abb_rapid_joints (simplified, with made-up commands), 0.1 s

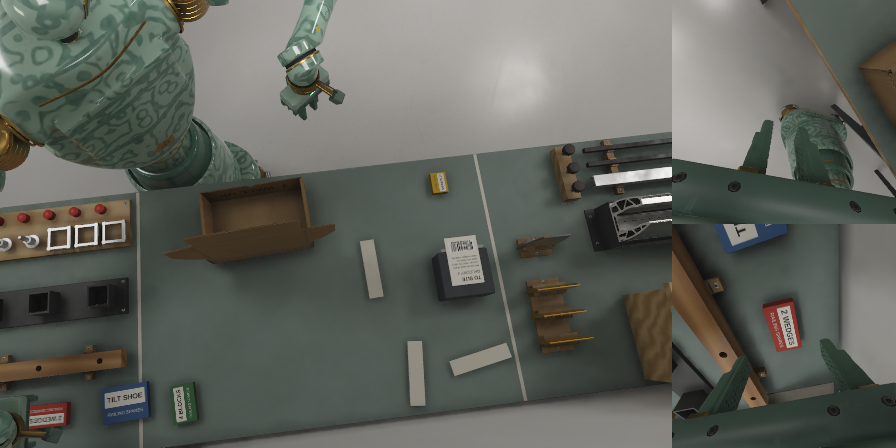R joints 82 69 -65 67 114 -127 -11, 474 -610 118, -16 -20 -97, 77 -63 0, 80. L joints 86 70 -71 130 130 -120 101, 390 297 142, 1 0 -100, 2 -100 0, 26. Torso joints 262. Base. Camera 823 -43 1160, -18 17 -97, 71 70 0
T_ROB_R: MoveAbsJ [81.7,68.9,-65.5,67.0,114.2,-127.0,-10.7], v10, fine, tool0;
T_ROB_R: g_MoveTo 79.8;
T_ROB_L: MoveAbsJ [86.1,70.3,-71.1,130.4,129.6,-119.6,100.7], v10, fine, tool0;
T_ROB_L: g_MoveTo 25.8;
Set_torso [262.1];
Set_base [0.0,0.0,0.0];

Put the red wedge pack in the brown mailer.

T_ROB_R: MoveAbsJ [75.6,69.5,-64.9,66.1,109.1,-117.8,-16.4], v300, fine, tool0;
T_ROB_L: MoveAbsJ [86.0,70.4,-71.1,130.4,129.6,-119.5,100.6], v10, fine, tool0;
Set_base [0.0,-0.2,0.0];
